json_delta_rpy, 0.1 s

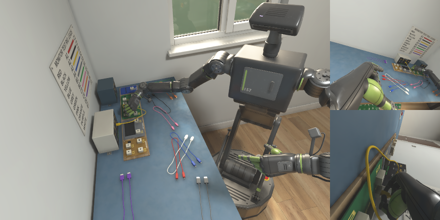R 336 -742 37, 65 -59 -47, 69 72 4, 1, tips 19 34 107, 18 56 109, 7 45 62, -10 43 56, -22 42 50. L 448 81 288, -49 -71 -50, -82 57 0, 72, tips 15 12 123, 15 -106 124, 6 -43 75, -10 -40 66, -22 -39 60. Base. Camera 976 111 898, -60 -47 -65, -56 83 -9

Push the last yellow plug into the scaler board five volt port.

{"right": {"position": {"x": 0.1, "y": 0.4, "z": -0.5}, "grip": 0.00, "thumb": {"thumb_x": -1.5, "thumb_y": -9.5, "thumb_z": 5.0}, "index": {"index_x": -1.9, "index_y": 9.0, "index_z": 6.0}}}
